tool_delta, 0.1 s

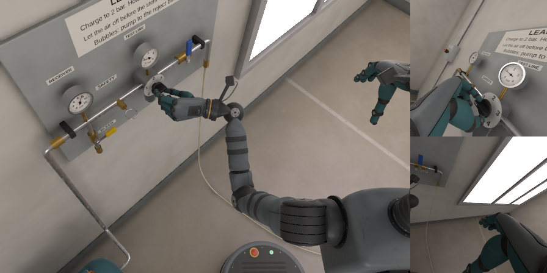R 424 540 430, 0 100 0, -2 0 100, 96, tips 15 -12 123, 21 106 124, 4 106 125, -13 107 122, -28 104 102. L -60 742 573, -75 19 63, 65 34 68, 14, tips 7 -26 124, 17 -65 125, 6 -44 71, -10 -41 63, -22 -40 57. Camera 1866, 8 87 49, 100 -9 0

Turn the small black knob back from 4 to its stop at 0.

R500500500 L496499500492507454486t508495500i498502500m500500500r500500500l500500500
